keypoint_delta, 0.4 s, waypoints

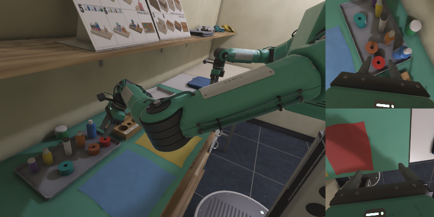R 369 384 1067, 0 100 0, 50 0 87, 110. L -205 468 614, -44 87 -23, -46 0 89, 51. Base. Camera 546, 5 48 88, 99 -10 0

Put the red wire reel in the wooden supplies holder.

R500500500500500500500500500 L498558500495500509508500488 B500500500
